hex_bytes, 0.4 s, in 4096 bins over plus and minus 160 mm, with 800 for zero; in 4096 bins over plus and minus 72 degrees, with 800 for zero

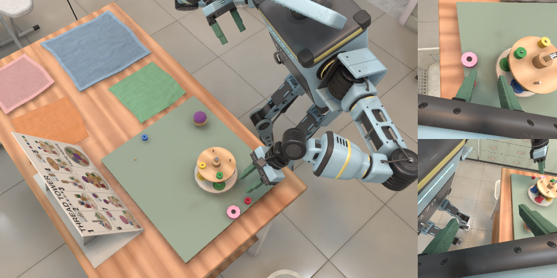R 86 928 963, 50 64 -58, -55 -28 -79, 110. L 122 1086 483, -59 78 -23, -36 0 93, 39. Base. Camera 1202, 0 86 51, 100 0 0

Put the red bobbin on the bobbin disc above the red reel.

80080080080080080000066E6DC95383D7D77B4A64800800800
